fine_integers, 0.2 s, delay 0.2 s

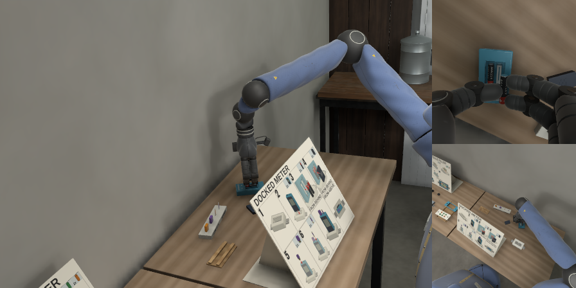R 756 -109 56, -1 0 -100, -45 89 0, 3, tips 0 -14 158, 15 12 160, -15 12 160. Base. Camera 168 1326 894, 40 -82 -40, -91 -40 -10
75567,-10891,5605,7180,-30465,-30,338,0,-1394,15797,1517,1196,15962,-1517,1191,15970,0,0,0

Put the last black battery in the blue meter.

75652,-12104,5073,6636,-30537,61,0,0,-1055,15622,1517,913,15817,-1517,906,15824,-6,13,-3
